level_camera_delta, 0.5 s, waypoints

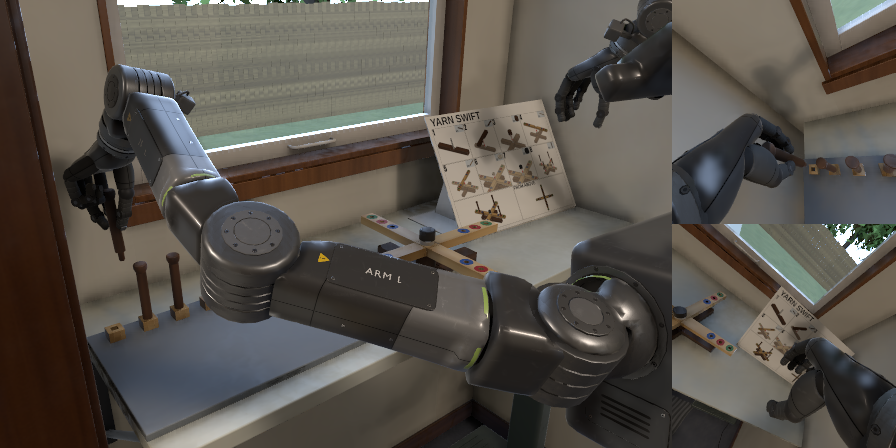R 476 223 1100, 0 100 1, -59 0 81, 58, tips 15 10 124, 21 83 125, 4 83 125, -12 83 122, -27 86 109. L -338 312 796, 0 100 0, 89 0 -46, 9, tips 15 -33 124, 24 -57 125, 6 -58 126, -10 -41 61, -21 -40 55. Base. Camera 1406, 0 37 93, 100 1 0

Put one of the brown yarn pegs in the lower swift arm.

R501500500500500500501t500499500i500501500m500501500r500500500l500500500 L683496589500514500491t500496499i499502499m500503498r500500500l500500500 B500500500
